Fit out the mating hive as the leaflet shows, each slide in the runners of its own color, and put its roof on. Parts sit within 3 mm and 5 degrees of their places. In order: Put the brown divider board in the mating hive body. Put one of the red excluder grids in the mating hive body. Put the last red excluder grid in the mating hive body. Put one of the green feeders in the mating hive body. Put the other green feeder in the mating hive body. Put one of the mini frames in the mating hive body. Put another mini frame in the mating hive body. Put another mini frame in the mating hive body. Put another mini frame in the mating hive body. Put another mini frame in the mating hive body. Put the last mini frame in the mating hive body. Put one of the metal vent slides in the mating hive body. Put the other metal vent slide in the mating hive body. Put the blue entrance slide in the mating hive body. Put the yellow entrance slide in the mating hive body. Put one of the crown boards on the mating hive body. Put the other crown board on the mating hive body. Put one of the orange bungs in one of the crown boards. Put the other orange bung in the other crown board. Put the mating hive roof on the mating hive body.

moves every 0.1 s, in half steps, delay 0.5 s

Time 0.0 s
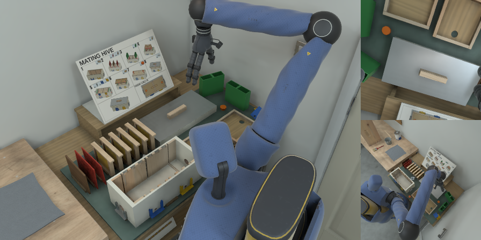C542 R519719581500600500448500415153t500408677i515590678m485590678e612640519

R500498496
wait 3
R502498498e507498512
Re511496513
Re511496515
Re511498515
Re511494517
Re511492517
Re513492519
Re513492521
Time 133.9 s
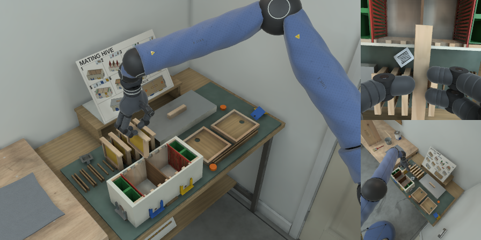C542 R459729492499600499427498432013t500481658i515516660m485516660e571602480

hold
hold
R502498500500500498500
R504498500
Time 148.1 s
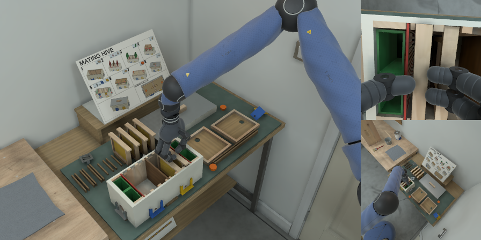C542 R489760491505600497428501431013t500482658i515517660m485517660e580610492

hold
hold
Ri500497499m500497499
R502498500t500501500i500499500m500499500
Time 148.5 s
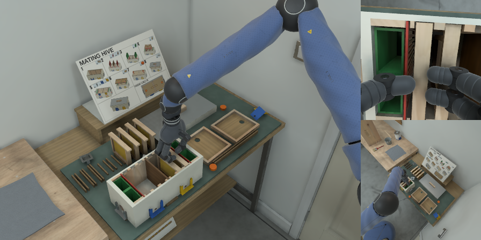C542 R489761491502600499427501431013t500482658i515517660m485517660e581610493

Rt500499500i500501500m500501500
Rt500497500i500503500m500503500
Rt500496500i500504500m500504500
Rt500495500i500505500m500505500
Rt500496500
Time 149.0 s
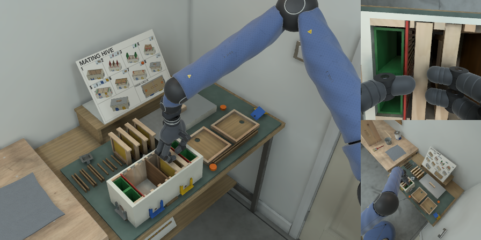C542 R489761491502600499427501431013t500482659i515517661m485517661e581610493

hold
Rt500499500
Rt500501500
R504494498t500501500
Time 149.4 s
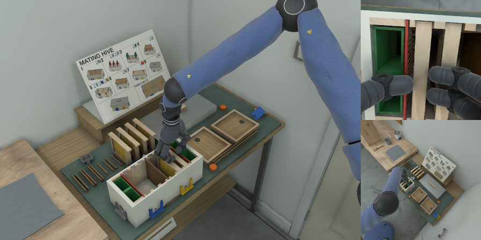C542 R489761492502600499428501431020t500478658i515520661m485520661e581610493

R504484498
R500472500
R494460502
R482456507
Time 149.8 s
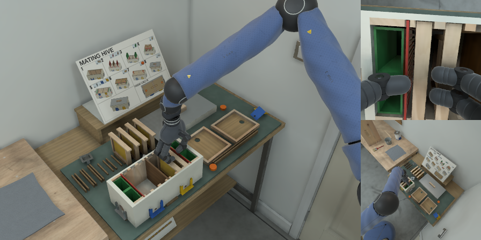C542 R489761492502600499428501431024t500476658i515522661m485522661e581610493

R459464519
R438480530
R420496537e429534488
R410504542500500502500e421542485
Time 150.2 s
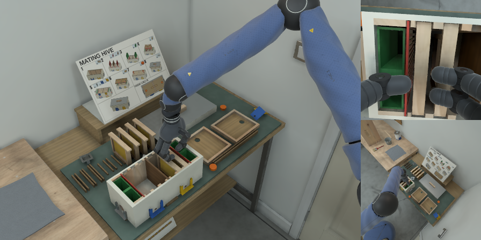C542 R488756492502600499428501431023t500477658i515522661m485522661e582608492

R410506542e419548483
R414508539e421556485
R420508535e425564491
R428510533e429560486
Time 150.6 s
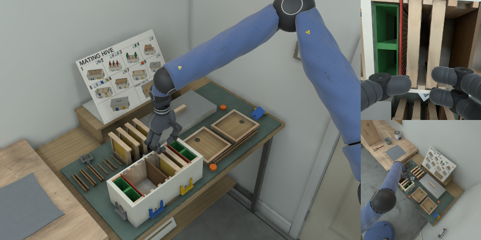C542 R475752497503600499428501431023t500477658i515522661m485522661e573610488

R434510530500500504500e431554480
R438508528
R441508526
R443510526
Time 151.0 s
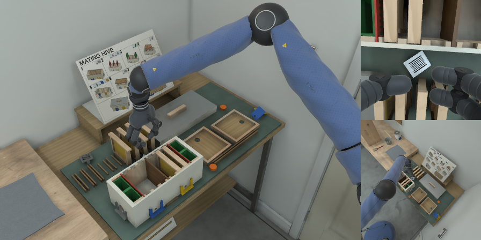C542 R456755506503600499427501431023t500477658i515522661m485522661e557620484

R443512524
R445514523
R463508516e452546473
R486502507e475526486
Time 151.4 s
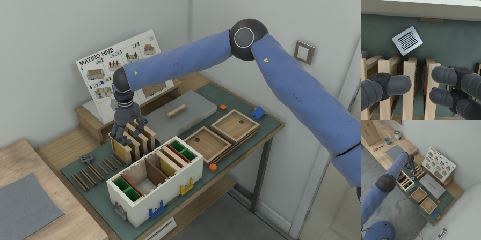C542 R442758513502600498427500431023t500477658i515522661m485522661e544628479

R502494498
hold
hold
hold
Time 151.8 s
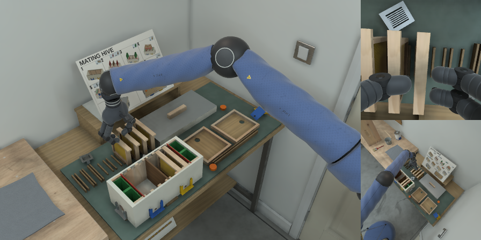C542 R430761518502600498427500432023t500477658i515522661m485522661e533638472

hold
R502498498
hold
hold
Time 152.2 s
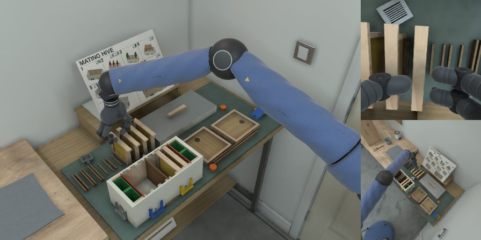C542 R430761518501600499427500431023t500477658i515522661m485522661e533637472

R504496500
R506502500
R508510501
R508516501
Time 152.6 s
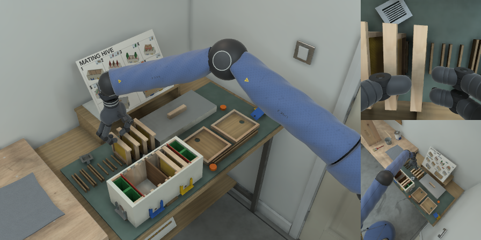C542 R430761518501600499427500431023t500477658i515522661m485522661e533637472

R508518501
R506518502
R506514500
R504510498
R504504498
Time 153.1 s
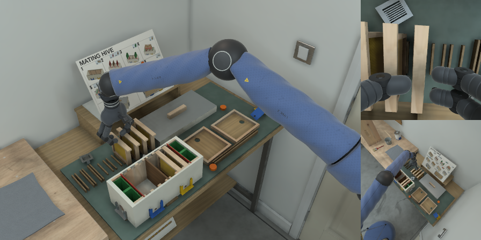C542 R430763518501600499427500431023t500477658i515522661m485522661e533639473

R504500500
hold
hold
Rt500503501i500495500m500495500
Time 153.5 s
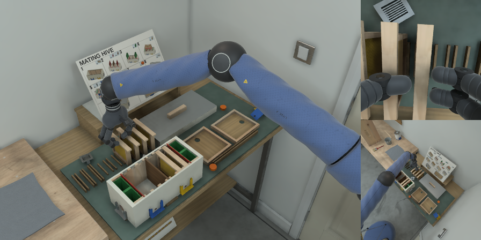C542 R431768519501600499427500431023t500477658i515522661m485522661e533641474

Rt500504501i500494500m500494500
hold
Rt500503500i500494499m500494499
Rt500499500i500494499m500494499
Ri500499499m500499499
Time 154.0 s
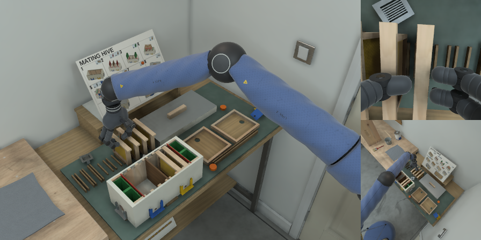C542 R431768519501600499427500432023t500477658i515522661m485522661e533641474

Rt500502498i500498498m500499498
Rt500505497m500499498
Rt500504498i500498499m500498499
Rt500505499i500496499m500496499
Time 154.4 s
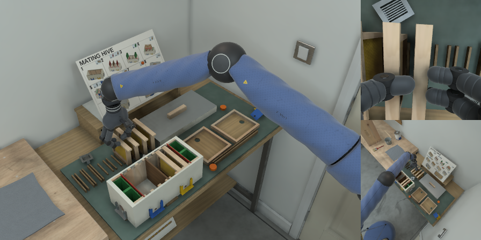C542 R431768519501600499427500432013t500480659i515516661m485516661e533641474

hold
hold
hold
R504494498
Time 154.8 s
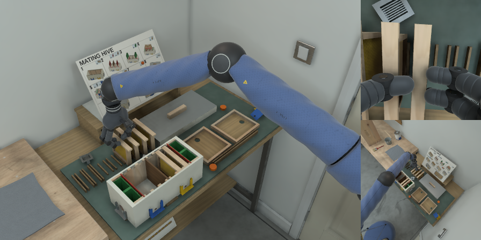C542 R431769519501600499427500432013t500480657i515516660m485516660e533641474

R504488498
R504474498
R504458498
R504434498
R504414498
R502402498
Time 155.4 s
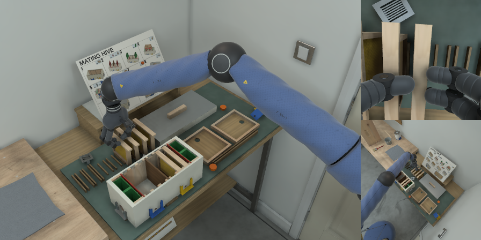C542 R431768519501600499427500431013t500481659i515516661m485516660e533641474

R508406494500500500500
R525418480
R542430465
R557444454e544440497
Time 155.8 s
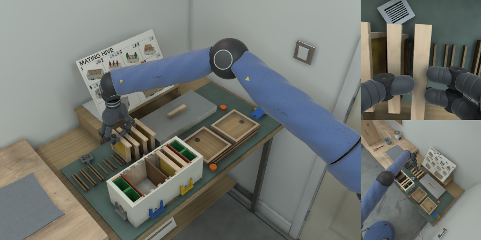C542 R431756519501600499427500431013t500481659i515516661m485516660e535634473

R567454446e550438501
R574462439e557448510
R576468437e559458518
R580478435t500505497e561464518
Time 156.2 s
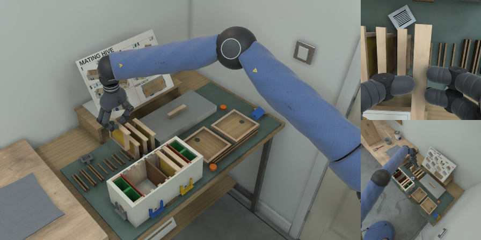C542 R434740516500600499427499431013t500481659i515516661m485516660e542622472

R582486431e561470520
R586492426e559476520
R585496424e558480522
R580508433e547490521
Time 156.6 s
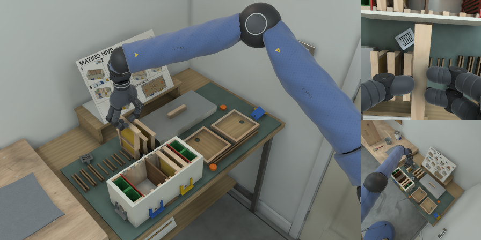C542 R448731504500600499427499431013t500481659i515516661m485516660e558607475

R565520446
R546522461
R521512481
R508502494
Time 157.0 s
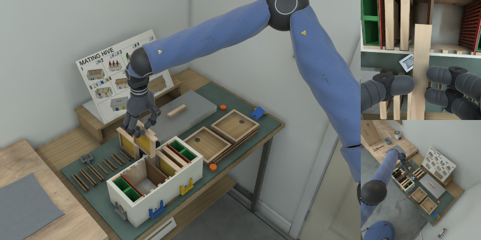C542 R465729490500600499427499431013t500481659i515516661m485516660e575599480

hold
hold
hold
hold
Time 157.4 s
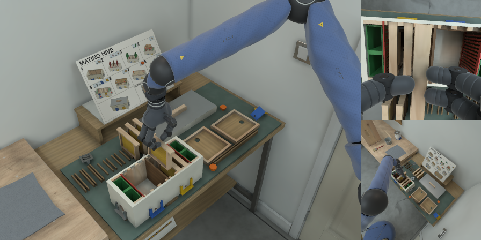C542 R477733480500600499428500431013t500481659i515516661m485516660e581599483

R504494500
hold
hold
hold
R500504496502502498500
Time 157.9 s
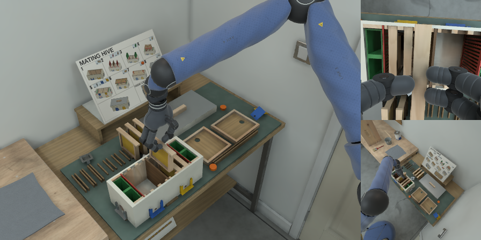C542 R477733480501600499428500431013t500481659i515516661m485516660e581599483

R498514494
R496532494504500496500t500506496m500497499
R498544494502498494500
R500556494
R504560496498500498500e463540512
